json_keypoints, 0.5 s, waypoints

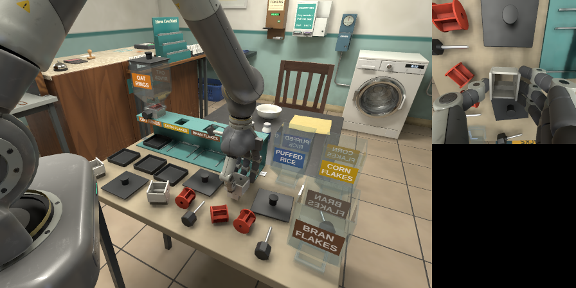R 517 203 74, 0 0 -100, 84 55 0, 48, tips 0 -36 175, 30 35 178, 0 35 178, -30 36 178. Base. Camera 224 -300 512, 35 80 -48, 91 -40 0
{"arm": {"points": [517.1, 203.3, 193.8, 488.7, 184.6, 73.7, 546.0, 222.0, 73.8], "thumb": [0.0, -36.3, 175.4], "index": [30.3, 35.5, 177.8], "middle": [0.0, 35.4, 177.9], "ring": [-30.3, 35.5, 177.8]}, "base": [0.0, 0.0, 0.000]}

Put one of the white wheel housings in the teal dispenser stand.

{"arm": {"points": [537.2, 253.3, 296.4, 514.9, 238.5, 176.4, 559.8, 267.8, 176.4], "thumb": [0.0, -19.0, 171.2], "index": [30.3, 25.4, 175.8], "middle": [0.0, 25.4, 175.9], "ring": [-30.3, 25.5, 175.8]}}
